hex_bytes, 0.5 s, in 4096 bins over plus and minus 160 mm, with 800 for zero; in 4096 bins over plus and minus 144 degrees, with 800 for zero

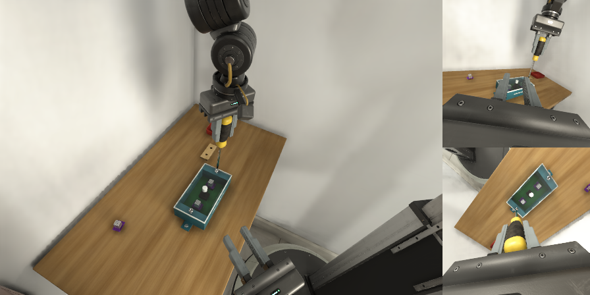R 41 384 403, 0 100 1, -85 1 -53, 29. L 72 432 169, -49 0 87, 87 0 49, 28. Camera 1326, 7 73 68, 100 -10 0

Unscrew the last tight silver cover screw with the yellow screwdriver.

7E281D7F9801801B87FFE800800800800800800BF3
